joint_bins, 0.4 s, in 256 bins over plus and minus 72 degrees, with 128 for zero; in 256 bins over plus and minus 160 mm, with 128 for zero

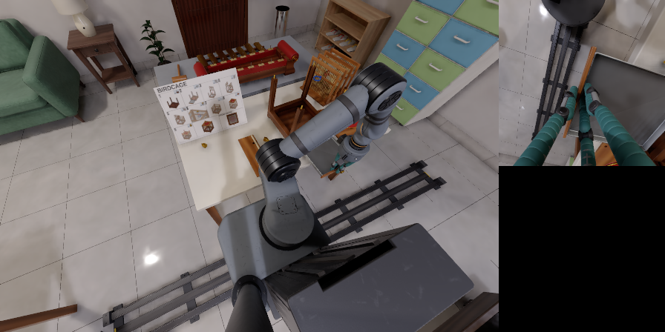R joints 16 74 47 105 -9 32 -69, 208 -417 47, -1 0 -100, 47 88 -1, 18. Torso joints 706. Base. Camera 1 142 802, 45 -20 -87, -41 -91 0

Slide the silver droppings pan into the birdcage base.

127 127 128 128 128 128 131 0 128 128 128 128
